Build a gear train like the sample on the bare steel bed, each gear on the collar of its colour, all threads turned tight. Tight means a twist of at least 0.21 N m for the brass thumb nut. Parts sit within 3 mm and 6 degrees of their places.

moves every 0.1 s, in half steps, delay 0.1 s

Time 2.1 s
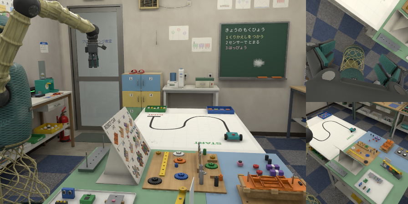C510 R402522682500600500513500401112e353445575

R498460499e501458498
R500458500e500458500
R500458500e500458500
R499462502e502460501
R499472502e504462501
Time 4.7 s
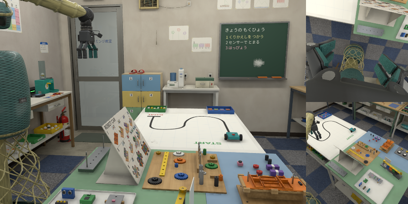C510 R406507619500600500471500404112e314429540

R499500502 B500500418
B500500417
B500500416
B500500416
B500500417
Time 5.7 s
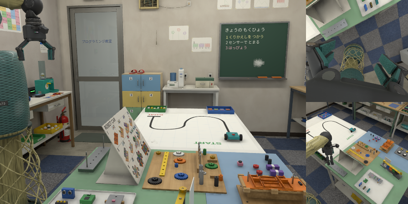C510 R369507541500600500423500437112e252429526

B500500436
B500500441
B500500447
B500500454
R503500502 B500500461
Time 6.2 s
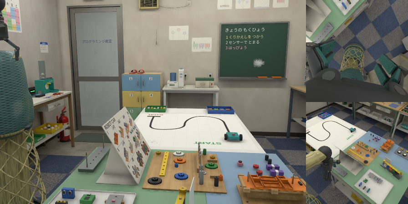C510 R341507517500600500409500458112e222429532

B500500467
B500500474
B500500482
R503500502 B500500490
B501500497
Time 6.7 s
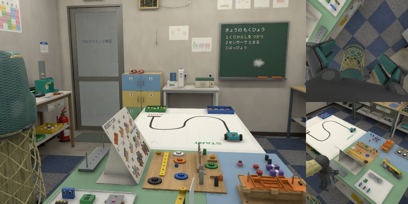C510 R329507510500600500406500467112e214429536

B505500500
B512500500
B520500500
B528500500
B535500500
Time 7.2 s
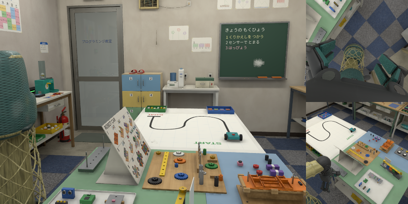C510 R330507504500600500405500467112e216429528

R501500498 B541500500
B547500500
B553500499
B558500499
B562500499
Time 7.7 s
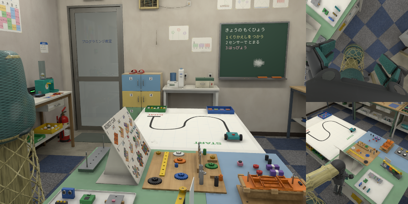C510 R337507483500600500405500468112e222429510

B566500499
B568500499
B570500499
B571500499
B571500499
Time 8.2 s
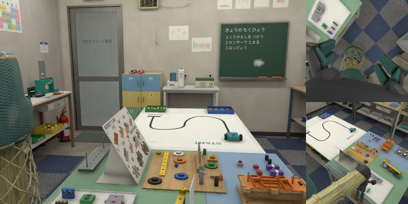C510 R348507449500600500405500468112e233429476

B570500499
B568500499
B566500500
B563500500
B559500499
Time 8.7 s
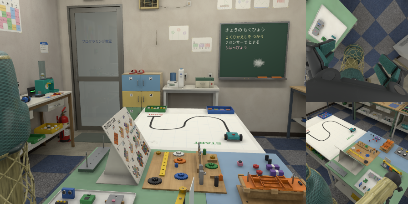C510 R361507410500600500405500468112e247429434

B554500499
B548500499
B542500499
B536500500
B529500500
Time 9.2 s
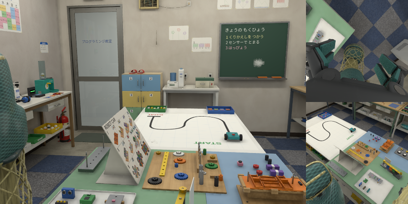C510 R368508386500600500405500468112e254429414

B522500500
B514500500
B506500500
B502500502
B500500507
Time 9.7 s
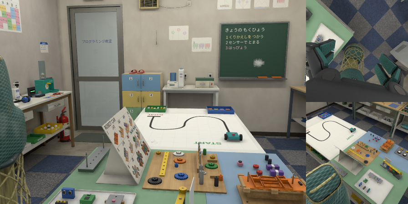C510 R372508376500600500405500469112e257429404

B499500513
B499500518
B500500524
R502500501 B500500529
B500500535
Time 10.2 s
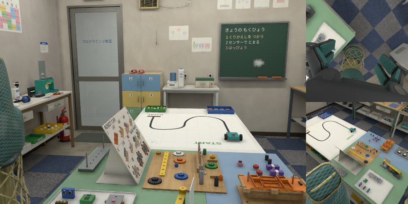C510 R378507380500600500407500463112e262429402

R502500501 B500500540
B500500545
B500500550
R502500501 B500500554
R503500502 B500500558
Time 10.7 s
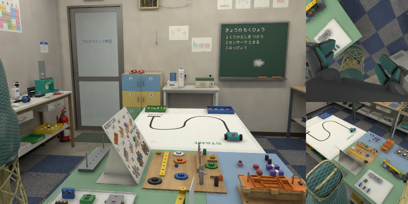C510 R400507395500600500415500448112e285429396

B500500563
B500500567
B500500570
B500500573
B500500576
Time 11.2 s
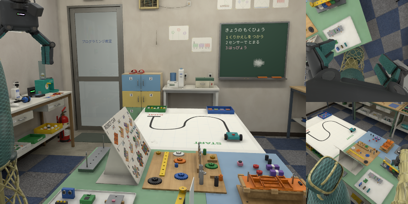C510 R423507419500600500428500430112e307429394

B500500579
B500500581
B500500582
B500500584
B500500585
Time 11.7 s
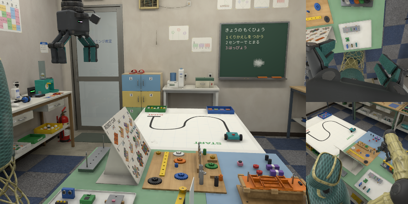C510 R445507463500600500455500411112e348429403

R501500503 B500500586
B500501586
B500501586
B500501585
B500501585
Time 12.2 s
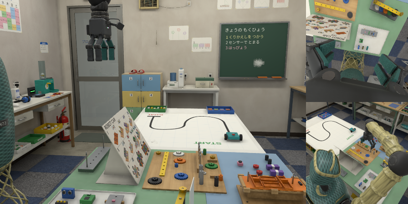C510 R453508505500600500483500401112e374429418

B500501584
B500501582
B500501580
B499501578
B499501575
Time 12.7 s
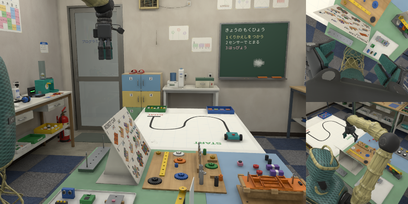C510 R446508551500600500514500401112e398429444

B500501572
B500501569
R501500498 B500501565
B500501561
B499501557
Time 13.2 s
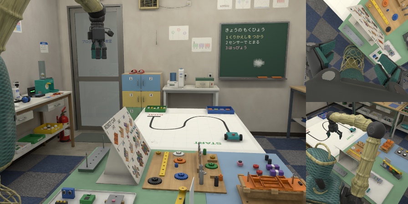C510 R430508588500600500540500408112e412429471

B499501552
B500501548
B500501543
B499501538
B499501533
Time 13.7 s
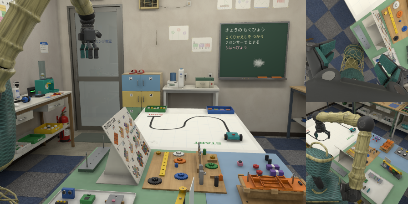C510 R411508612500600500558500419112e418428495

R499498497 B500501528
B500501522
B500501515
R501500498 B500501510
hold
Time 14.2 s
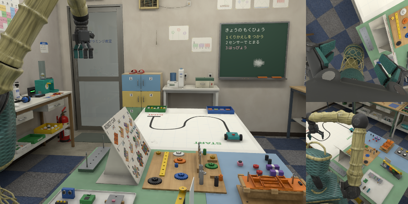C510 R402508620500600500565500424112e419428503

hold
hold
R524510497 B500500500
R552524494
R582538489500498500500
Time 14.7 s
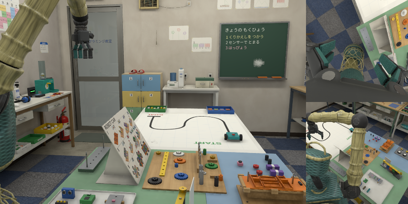C510 R403508620500600500565500424112e420429503

R604546485500496500460e557534483
R611550485500492500460e567542482
R614552484500488500460e563544484
R612554483500486500460e559544484
R612554483501484498460e556546484
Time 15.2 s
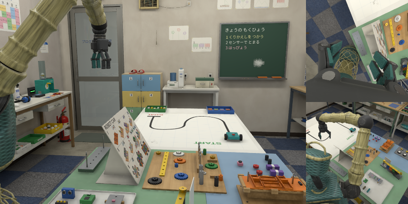C510 R433522616499600500571501429063e438441498

R611552485499482497464e555548486
R613554486499480497500e554552490
R613556486501478498500e553552489
R611556485500478500500e550554490
R611554485500478500500e548556493
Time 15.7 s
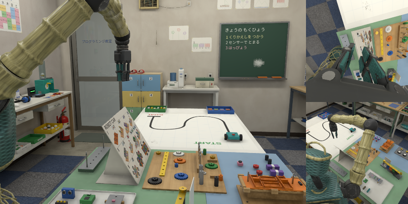C510 R461535613499600500581500441024e450452496

R611556485501476498500e544556495
R610556486499476497500e541556496
R608556485499476497500
R610558486501476498500
R610560486501476498500
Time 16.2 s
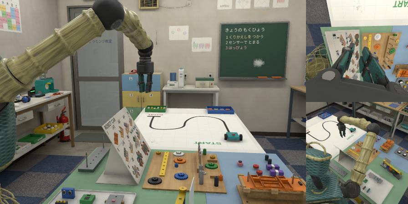C510 R491551608499600499592501460024e462468495

R610560486501478498500e533562508
R608560485501480498500e533564512
R608562485499482497500e528564516
R607564487501484496500
R603566489501486498500
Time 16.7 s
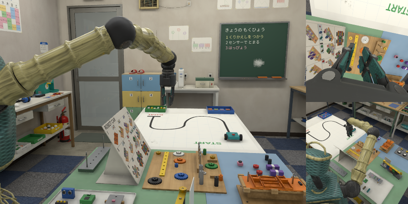C510 R524569603499600499598501481024e472489500

R603566489501488498500
R600570490
R595572491501496496500
R582570492e511576541
R569566493e508574539
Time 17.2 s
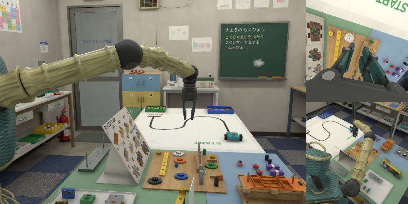C510 R551589600499600499599501488024e477509511

R551564495501500498500e504568534
R533562498
R515554503
R505542503
R498530503
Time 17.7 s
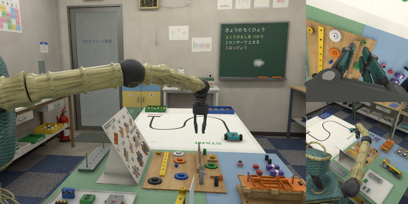C510 R562604598499600500599501488024e477522517

R497520501
R499508502
hold
hold
hold
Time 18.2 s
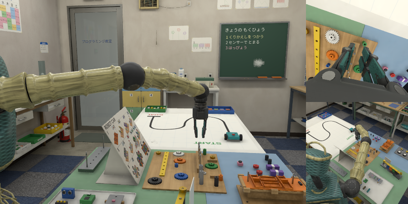C510 R562609599500600500599500488024e477524518

hold
hold
hold
R497498501
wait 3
R493516496
R491534492
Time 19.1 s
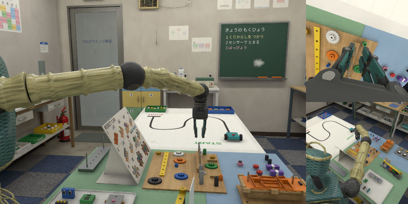C510 R561609599500600500599500488024e477524518

R493540493
R497538498
R497534501
R497528501
R500522500
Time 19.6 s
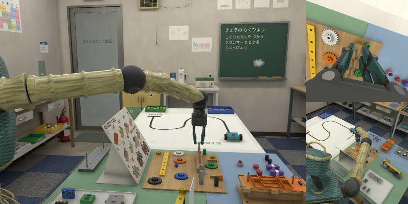C510 R560619598500600500599500488024e478528517

R500518500
R499510502
hold
hold
R497498501500500500476
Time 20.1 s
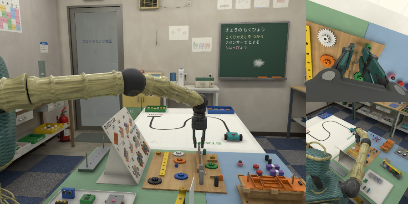C510 R560623598500600500599500488024e478530518

hold
hold
R500498500
hold
hold
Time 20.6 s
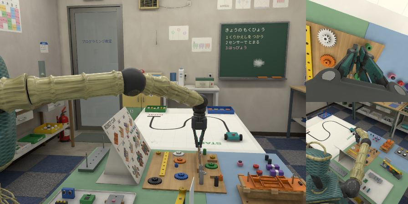C510 R560623598500600500599500488006e478530518

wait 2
R499474502e499488490
R497448501e502472487
R492426497e502456479
R483420496e501444474
R459410492e500422452
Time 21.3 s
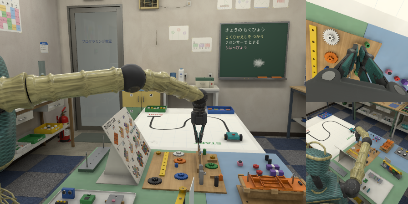C510 R559612597500600500599500488006e478521513

R435404490e499408437
R416402485e495406427
R407408484e490412428
R403416484e486420431
R398420483e483426436
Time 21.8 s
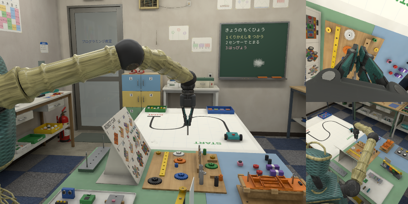C510 R540587594501600500599499488006e476496494

R395422481e480432439
R392426481e478438442
R391430483e476442446
R390434482e476446450
R388438481e474450452
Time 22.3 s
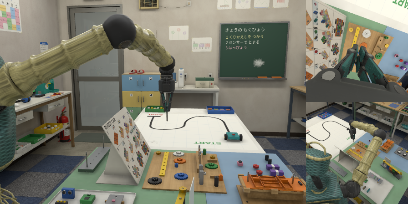C510 R514569590501600500599499488006e471482481

R386442480e472454455
R383446480e472456460
R381448481e472458462
R379452480e472460467
R376460480e472462470
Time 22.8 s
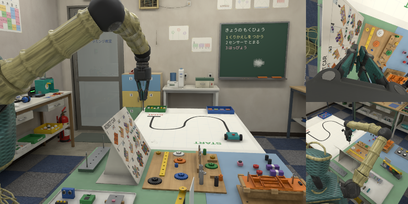C510 R480553583501600500599499488006e462467466

R376468480e473466475
R375476479e474468481
R372490480e476470486
R373502481e477472494
R381522481e482476505
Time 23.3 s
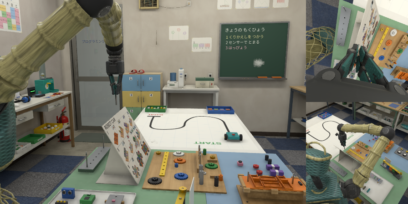C510 R450547578501600500599499488006e456459462

R388544481e489482517
R405570485e499492531
R426590489e507502543
R450604493e515512553
R467610495e520520557
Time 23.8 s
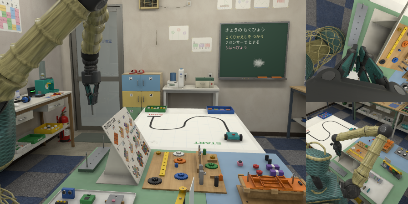C510 R423561573501600500599499488006e453455468

R482608498e522526558
R494602498e523530556
R498592499e522530553
R500582500e519528551
R500574500e515526546
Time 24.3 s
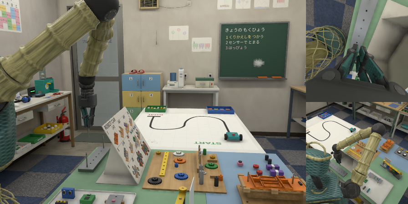C510 R418591572500600499599500488006e460463487

R499566502e513526542
R499556502e512524537
R500546500e509522530
R498540499
R498532499
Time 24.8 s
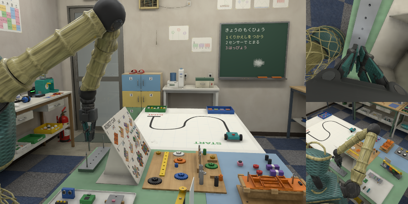C510 R418606572500600500599500488006e462468495

R500522500
R500514500
hold
hold
hold
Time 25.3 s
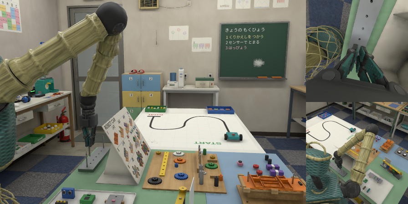C510 R418612572500600500599500488006e463471499

R500500500
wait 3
R497502501
R498506499
R500510500
R501512498
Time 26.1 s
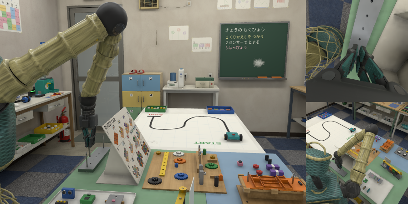C510 R418613572500600500599500488006e463471500

R501512498
R501510498
R501510498e506510502
R499510497e507512500
R499510497
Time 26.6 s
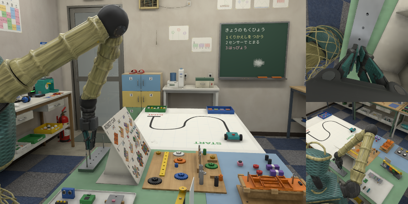C510 R419616572500600500599500488006e464473501

R501510498
R501510498
R501510498
R500512500
R498512499
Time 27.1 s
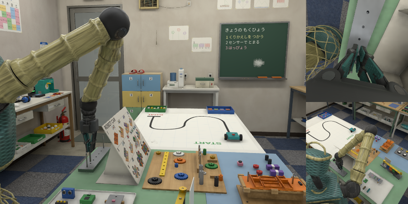C510 R419619571500600500599500488006e465475502

R498510499
R500510500
R500510500
R500510500
R500510500
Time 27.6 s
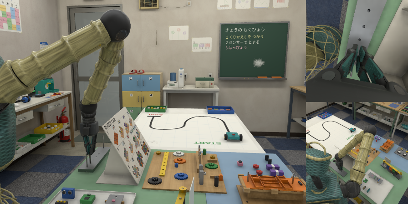C510 R419622571500600500599500488006e466477504

R499510502
R499508502
hold
hold
R500502500500500500513
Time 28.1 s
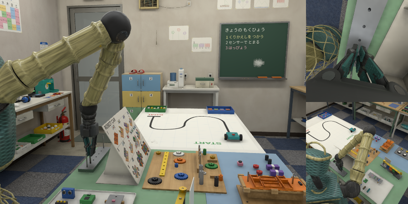C510 R419624571500600500599500488006e466478505

hold
hold
hold
hold
hold
